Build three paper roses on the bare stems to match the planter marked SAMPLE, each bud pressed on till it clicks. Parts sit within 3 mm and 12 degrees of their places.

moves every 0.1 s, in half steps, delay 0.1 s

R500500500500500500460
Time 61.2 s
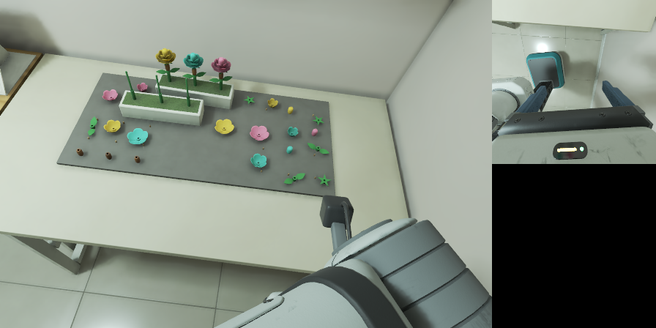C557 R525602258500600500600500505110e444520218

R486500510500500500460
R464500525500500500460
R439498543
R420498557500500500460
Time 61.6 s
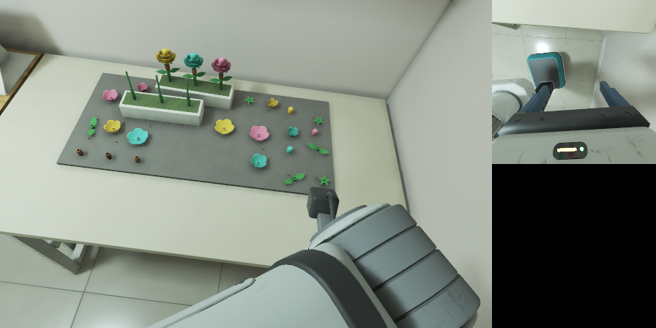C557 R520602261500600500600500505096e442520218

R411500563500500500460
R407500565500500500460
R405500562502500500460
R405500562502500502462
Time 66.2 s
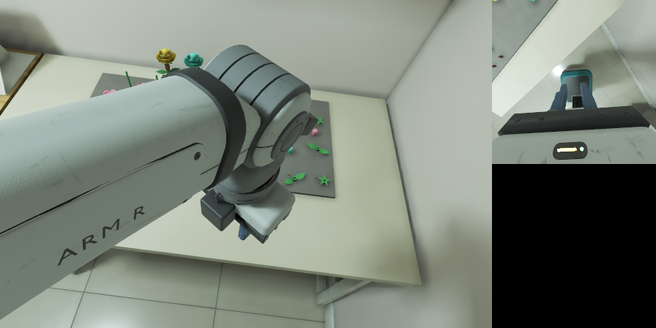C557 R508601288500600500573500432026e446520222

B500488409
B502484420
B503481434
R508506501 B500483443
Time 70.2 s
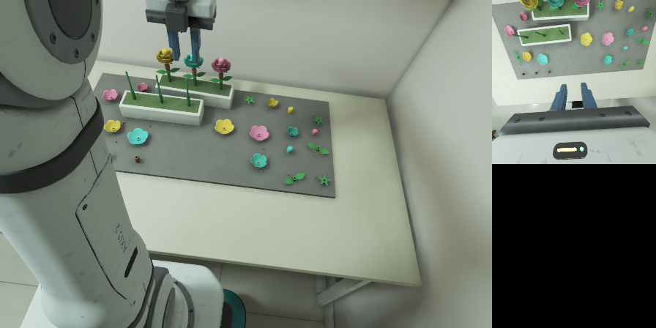C557 R479602375500600500600500491026e471520285

hold
hold
R481502517500502500500 B500500500
R464506537500504500500
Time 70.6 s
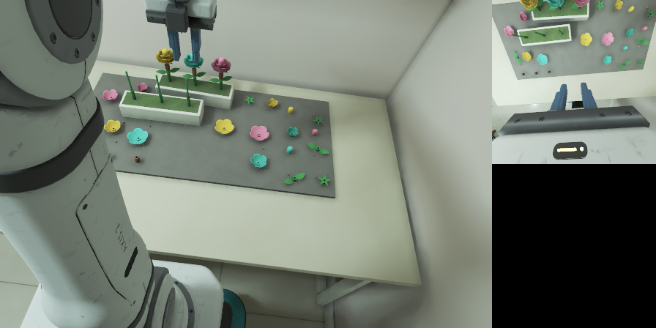C557 R479602375500600500600500491026e471520285

R442518558500506500500
R435530565500508500500
R433542567500510500500
R435550565500510500500
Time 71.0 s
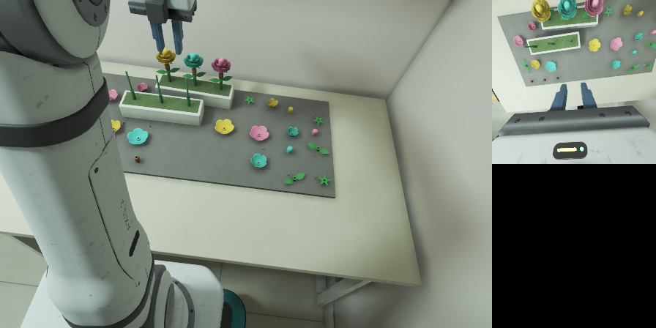C557 R467606386500600500599500486026e469522295

R438560563502510500500
R442566558502508500500
R450564549502506500500
R459558540500504500500
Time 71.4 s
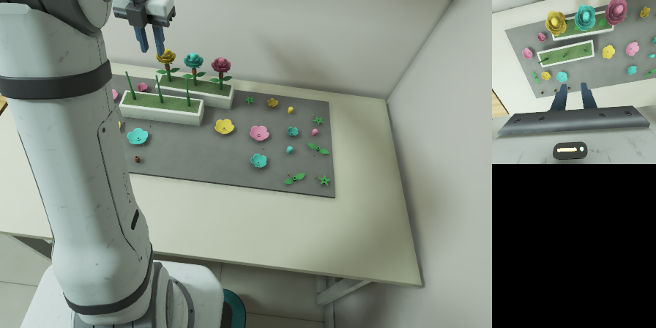C557 R455618398501600500598499480026e465528309

R471544530
R481530519
R491514509502500502500
hold
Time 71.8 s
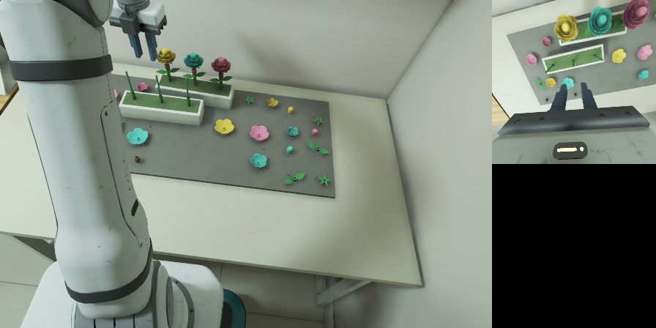C557 R450627404501600500598499479026e462533318

hold
hold
hold
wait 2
R475504494500498500500
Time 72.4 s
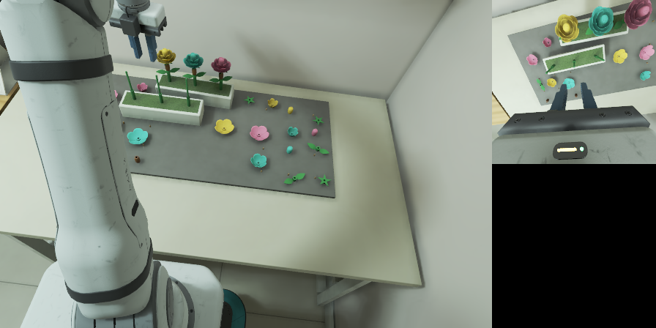C557 R450627404500600500598500479026e462533318

R446512486500494500500
R418532479500490500500
R409552476500486500500
R407568475500484500500
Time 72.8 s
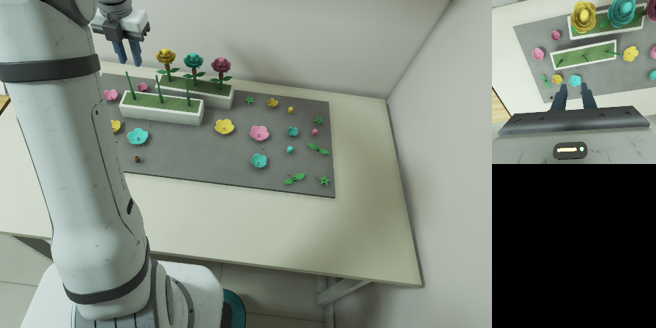C557 R438631401500600500599500483026e458534318

R406572477500484500500
R410578478500484500500
R414582479500482500500
R420586480500482502500
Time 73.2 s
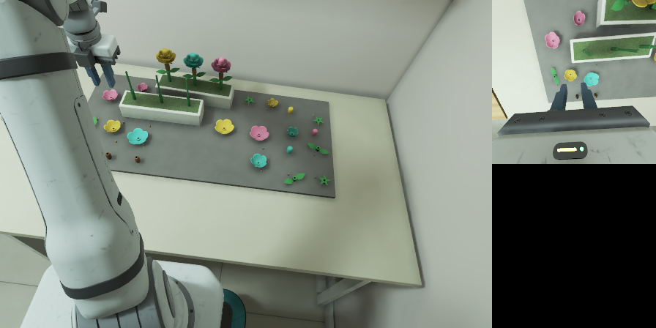C557 R420646397501600500600499495026e449538322

R426588480500484502500
R438588484500488502500
R452584486500490500500
R473568492500492500500
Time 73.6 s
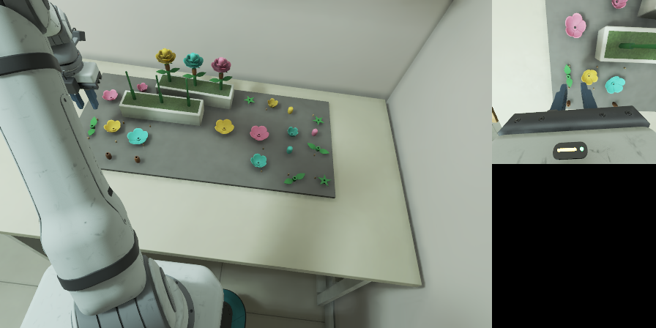C557 R406664393500600499600500505026e439545327

R488546496
R498524500
hold
hold
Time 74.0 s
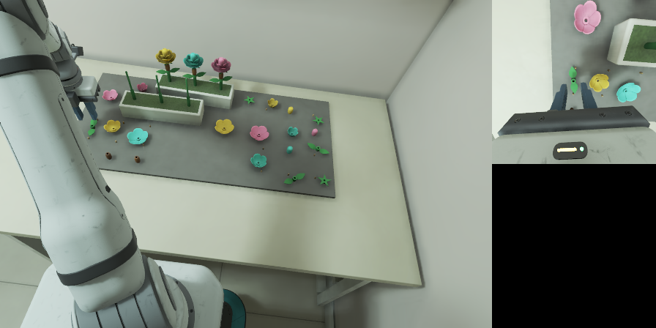C557 R403672392500600499600500508026e435551331

hold
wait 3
R500514500
R498530498
R498538498
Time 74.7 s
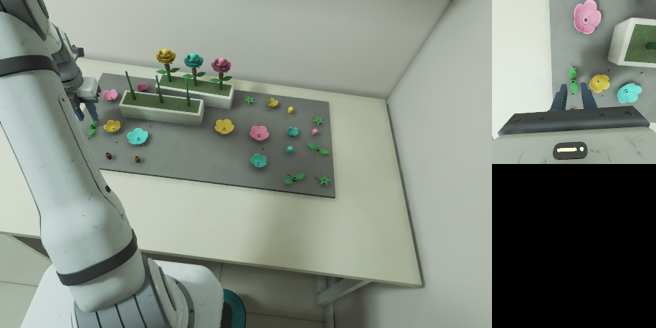C557 R403674392500600499600500508026e435551332

R498534498502500502497
R500526500
R500520500
R500510502500500500497
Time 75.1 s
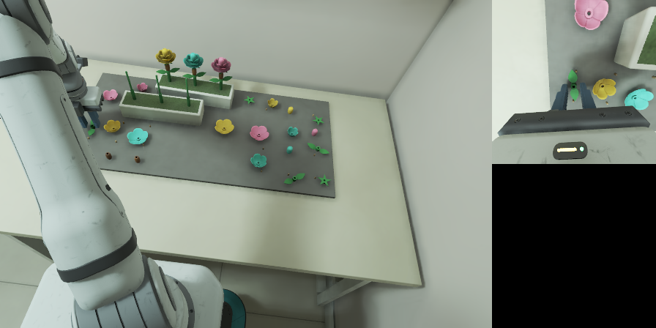C557 R403681392499600500600501508023e433554334

hold
hold
R500498500500500500497
hold
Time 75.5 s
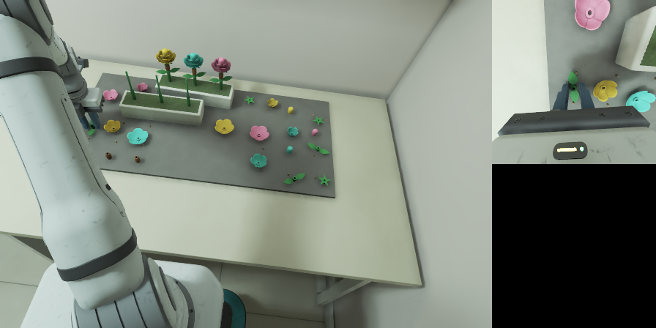C557 R403681392500600500600500508017e433555335

R500498500500500500497
R500500498
R500500498500500500497
hold
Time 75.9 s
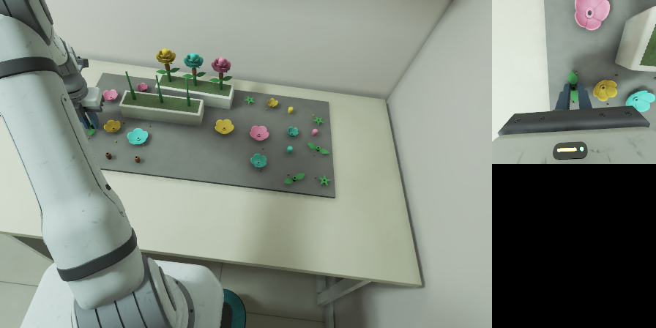C557 R403681392500600500600500508012e433555335

R500500500500500500497
hold
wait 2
R502478500500502500500
R506452501500508500500
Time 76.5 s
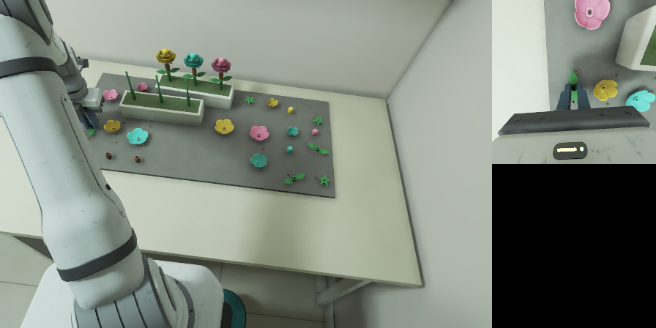C557 R403681392500600500600500508011e433555335

R523424506500520500500
R543416509500532500500
R558416515500538500500
R567424514500540502500
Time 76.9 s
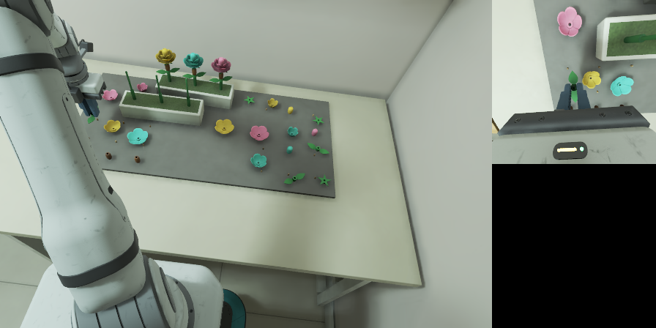C557 R409667393499600500600501492011e438548330

R569434515500540502500
R571440515500540500500
R570444517500540500500
R570448517500540500500
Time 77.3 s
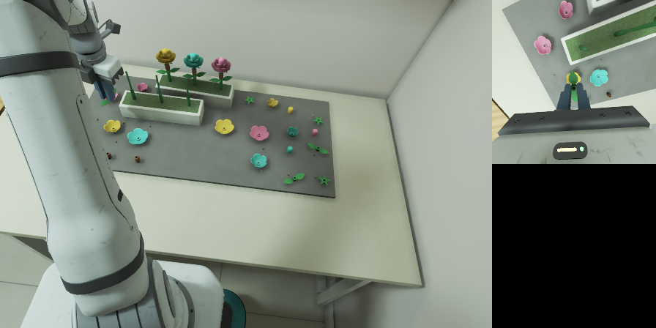C557 R423653396498600500593502465011e447541325

R572452517500540500500
R572454517500542500500
R574456518500542500500
R576458518500540502500
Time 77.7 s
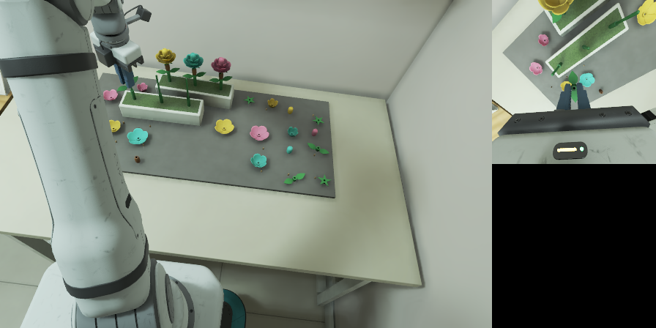C557 R437644400498600501579502439011e455537322

R580462518500540500500
R584464519502540500500
R590470522502540500500
R594478523500540500500
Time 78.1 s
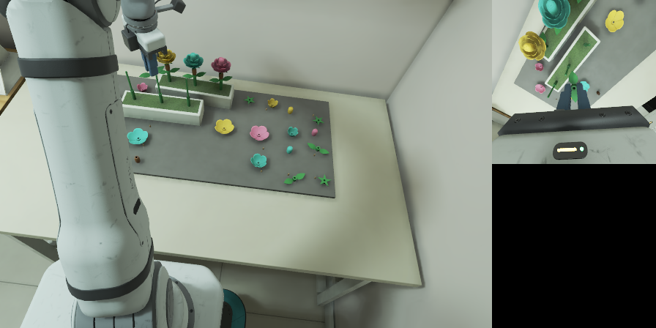C557 R453636404498600502559503420011e462534320

R590500522500538500500
R576522518500532500500
R549534510502522500500
R521534505502512498500
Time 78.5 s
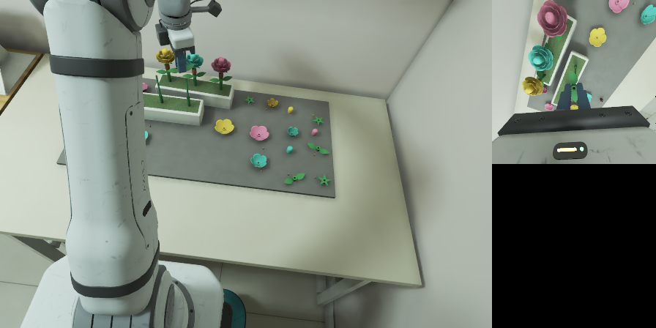C557 R470637408497600503538503408011e469536322

R502522500
R498510500
R500500500500500500500
hold
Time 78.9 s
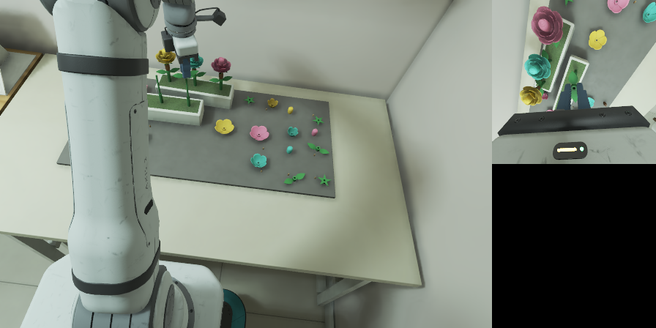C557 R471641408498600504535504406011e470537324

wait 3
R500502498
R500506498498500502500
R500510500
R500512500
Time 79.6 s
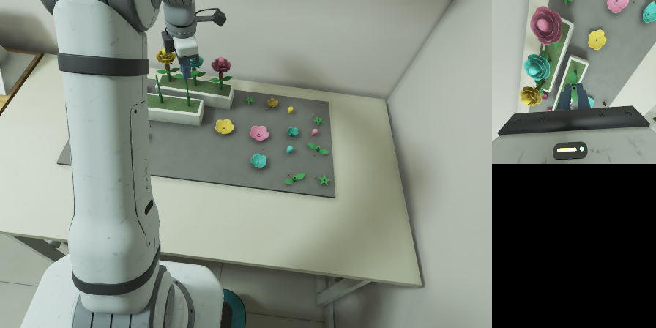C557 R472642408498600503535504406011e471537325

R500512500
R500512498
R500512500
R500512500
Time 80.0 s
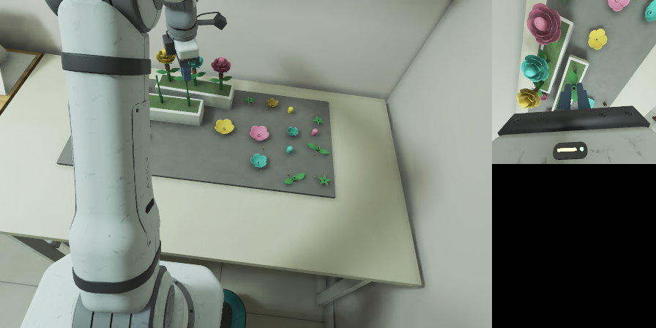C557 R472644408497600503535503406011e471538326

R500510500
hold
hold
hold
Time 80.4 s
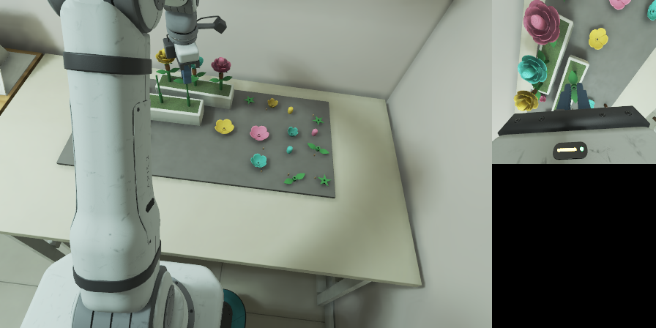C557 R472646408497600502535503406011e471539327

R500514500
R500530500
R500544500
R500544502
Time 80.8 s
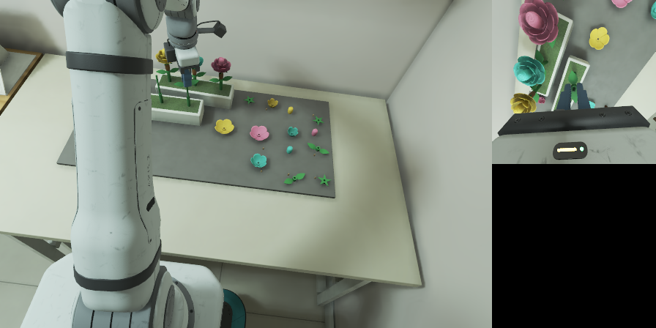C557 R472650408497600502535503406011e471540328

R500542500
R500536500
R500530500
R500520500
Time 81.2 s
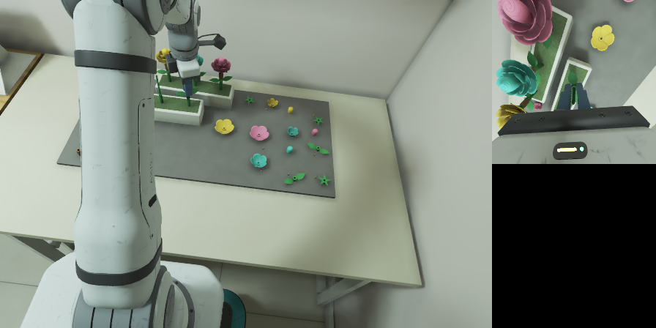C557 R472658408497600502535503406011e471543331

R500510500
R500506500500500500510
hold
hold
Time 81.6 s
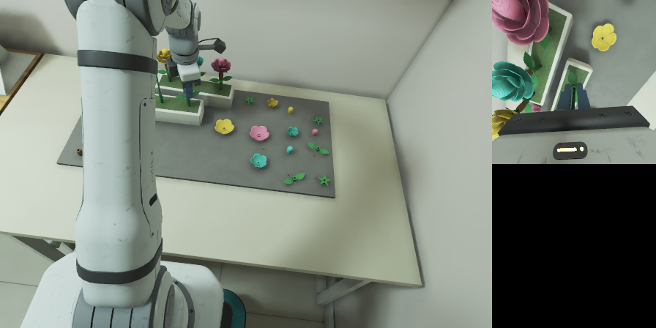C557 R472660408497600502535503406011e471544333

hold
hold
hold
R500478500
R500456500
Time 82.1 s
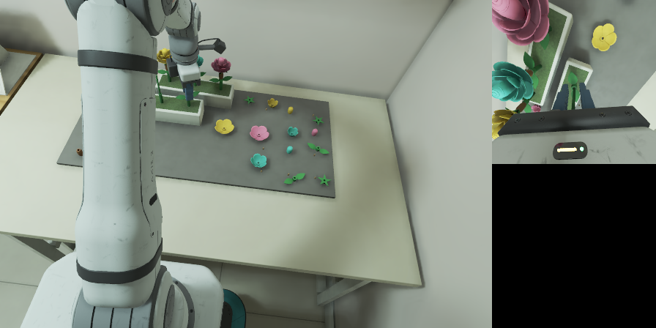C557 R472660408497600502535503406021e471544333

R500440500
R503438496500500500504
R514434490
R532432479500498500500
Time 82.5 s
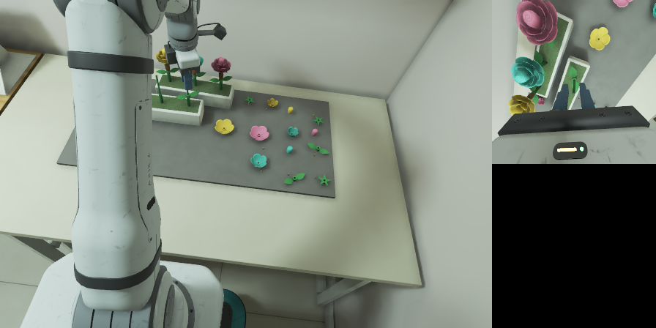C557 R472648408498600503535503406021e471540328

R561456461
R584488444498496500500
R597512436498496500500
R599518436498496500500
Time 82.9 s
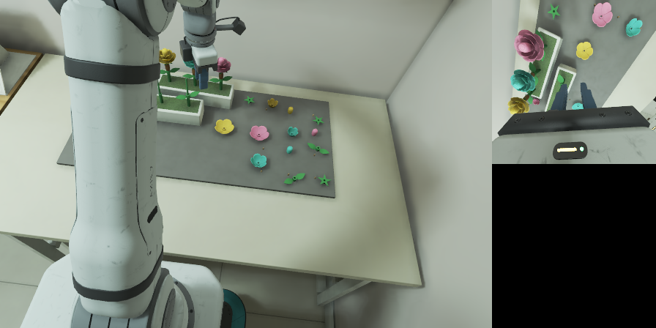C557 R485642399497600502537503407025e475534320

R597522436498496498500
R597526436498496498500
R595530436498494498500
R597532436
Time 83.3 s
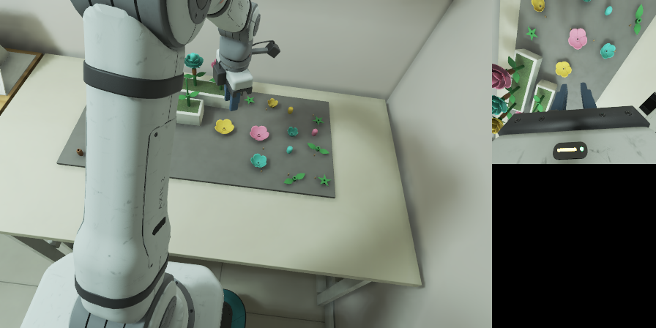C557 R504646386498600501539502408025e483532315

R595534438498496498500
R594536440498496498500
R592540439498494498500
R592542439
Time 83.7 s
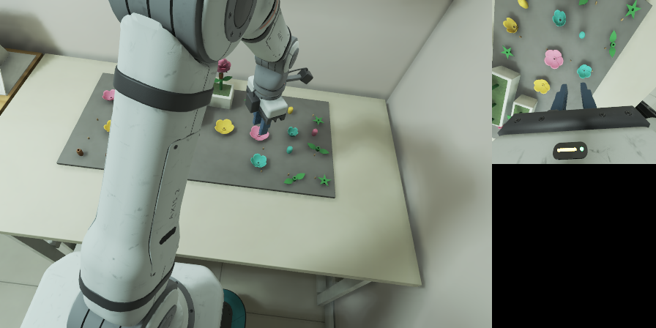C557 R523653374498600501543501409025e491532312

R592546439498496498500
R588548441498496498500
R579552447500496498500
R565554457500496498500
